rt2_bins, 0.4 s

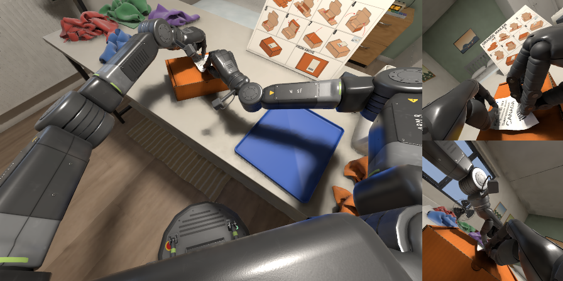R 632 -129 887, 77 28 -57, 54 20 82, 0, tips 13 40 124, 23 48 125, 3 51 126, -12 50 120, -28 49 109. L 720 -125 872, 25 -32 -91, -57 72 -40, 0, tips 14 -39 120, 18 -48 123, 6 -45 64, -10 -43 57, -22 -42 52. Base. Camera 144 -18 1246, 46 -14 -88, -22 -97 4

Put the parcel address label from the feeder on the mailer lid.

0 128 128 128 128 128 128 222 129 119 128 128 140 129 128 137 128 128 136 129 128 138 128 128 128 128 128 128 128 250 127 140 132 126 116 134 128 129 131 128 128 129 128 129 130 128 128 128
